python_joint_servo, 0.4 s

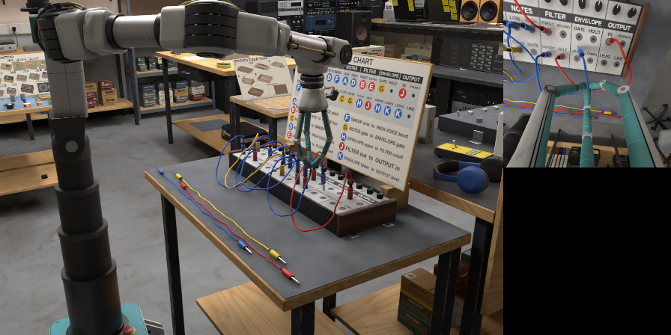R joints 97 53 -110 77 -83 77 -53, 587 -336 171, 0 0 -100, -25 -97 0, 0, tips 0 -3 200, 6 5 201, -6 4 201. Torso joints 452. Base. Camera -19 -1448 607, 34 88 -34, 93 -37 -2
arm.servo_j([1.700, 0.932, -1.924, 1.346, -1.444, 1.339, -0.931])
arm.gripper.move(0.000)
arm.move_thumb(0.000, -0.003, 0.200)
arm.move_index(0.006, 0.005, 0.201)
arm.move_middle(-0.006, 0.004, 0.201)
torso.move(0.452)
base.move(0.000, 0.000, 0.000)

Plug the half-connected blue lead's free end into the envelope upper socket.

arm.servo_j([1.785, 0.897, -1.915, 1.326, -1.404, 1.428, -0.923])
arm.gripper.move(0.015)
arm.move_thumb(0.000, 0.012, 0.194)
arm.move_index(-0.012, -0.007, 0.192)
arm.move_middle(0.013, -0.008, 0.193)
